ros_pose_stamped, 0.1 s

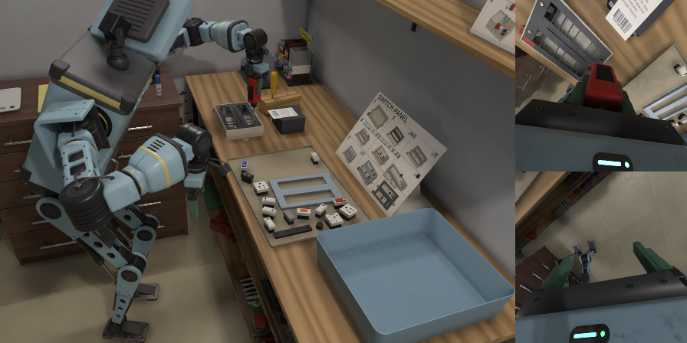R 400 -335 193, 0 0 -100, 0 -100 0, 110. L 528 356 218, 1 1 -100, 76 -65 0, 42. Base. Camera 581 -1320 1027, -1 81 -59, 100 4 4
right_pose: {position: {x: 0.3998, y: -0.3351, z: 0.1934}, orientation: {x: -1.000, y: 0.001, z: 0.001, w: 0.002}}
right_gripper: {position: 0.1100}
left_pose: {position: {x: 0.5281, y: 0.3563, z: 0.2181}, orientation: {x: -0.908, y: -0.419, z: -0.008, w: 0.003}}
left_gripper: {position: 0.0419}
base: {forward: 0.0000, left: 0.0000, turn_left: 0.000}

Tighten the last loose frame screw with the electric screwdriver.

right_pose: {position: {x: 0.4007, y: -0.3346, z: 0.1931}, orientation: {x: -1.000, y: 0.001, z: 0.002, w: 0.002}}
left_pose: {position: {x: 0.5281, y: 0.3565, z: 0.2087}, orientation: {x: -0.908, y: -0.418, z: -0.002, w: 0.001}}
left_gripper: {position: 0.0320}
